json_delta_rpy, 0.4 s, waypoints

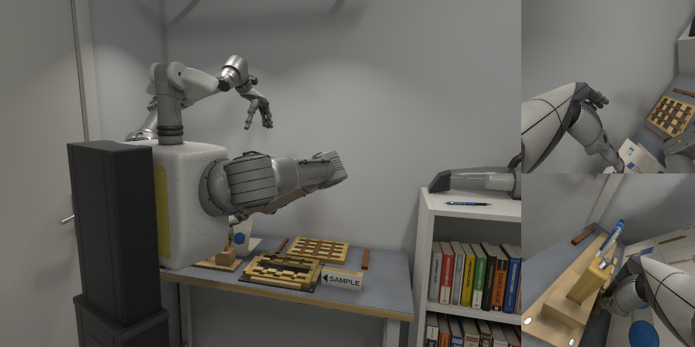R 412 202 41, -1 3 -100, -34 94 3, 0, tips 17 42 134, 19 54 135, 7 47 74, -11 45 65. L 571 154 501, 0 0 -100, -100 0 0, 104, tips 9 10 133, 25 -112 135, 6 -113 135, -11 -113 131. Base. Camera -499 -770 602, 74 64 -20, 65 -76 -1

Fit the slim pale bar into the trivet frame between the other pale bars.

{"right": {"position": {"x": 2.4, "y": 1.2, "z": -10.8}, "thumb": {"thumb_x": 1.1, "thumb_y": 4.6, "thumb_z": -1.2}, "index": {"index_x": 0.7, "index_y": -3.1, "index_z": -0.8}, "middle": {"middle_x": 0.0, "middle_y": 0.0, "middle_z": -0.1}, "ring": {"ring_x": 0.0, "ring_y": -0.2, "ring_z": 0.7}}, "left": {"position": {"x": 0.0, "y": 0.2, "z": -0.1}, "rotation": {"roll": 0.1, "pitch": 0.0, "yaw": 0.0}}, "base": {"forward": -0.1, "left": -0.1, "turn_left": 0.0}}
